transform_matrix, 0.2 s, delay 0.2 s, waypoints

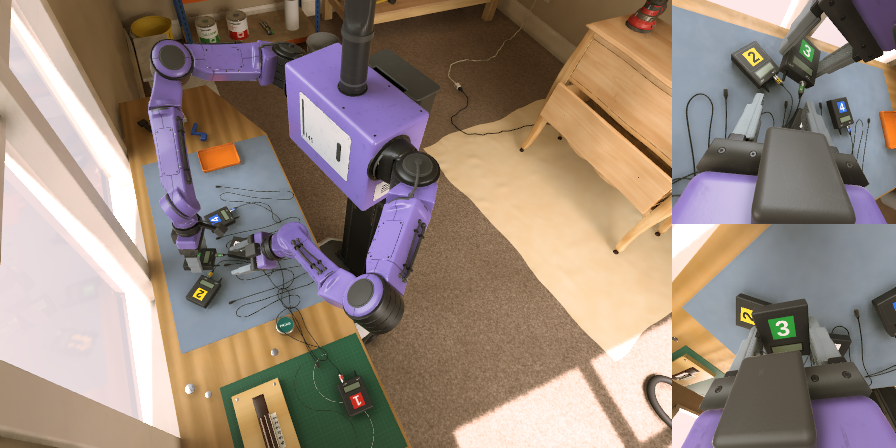R 505 -70 867, 8 13 -99, -57 -81 -15, 64. L 425 4 877, 60 -52 -61, -44 -85 29, 56. Base. Camera 574 574 1860, -37 -42 -82, -79 61 5
right matrix: 0.819 -0.568 0.082 0.505 -0.574 -0.809 0.125 -0.070 -0.004 -0.150 -0.989 0.867; gripper: 0.064
left matrix: 0.668 -0.439 0.601 0.425 -0.091 -0.850 -0.520 0.004 0.739 0.292 -0.607 0.877; gripper: 0.056
base: 0.000 0.000 0.000

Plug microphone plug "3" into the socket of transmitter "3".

right matrix: 0.614 -0.788 0.043 0.503 -0.789 -0.612 0.050 -0.145 -0.013 -0.065 -0.998 0.867; gripper: 0.054
left matrix: 0.870 -0.182 0.459 0.451 -0.088 -0.972 -0.218 0.023 0.486 0.149 -0.861 0.896; gripper: 0.094
